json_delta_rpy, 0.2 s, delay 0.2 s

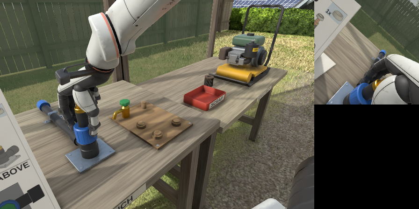R 538 256 112, 0 -1 -100, 86 51 0, 50, tips 21 31 176, 35 102 178, 9 103 178, -14 61 79, -31 60 73. Base. Camera 41 266 427, 79 -39 -48, -44 -90 0

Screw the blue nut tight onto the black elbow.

{"arm": {"position": {"x": -0.1, "y": 0.5, "z": 0.0}, "rotation": {"roll": 0.0, "pitch": 0.2, "yaw": -6.4}, "grip": 0.26}}
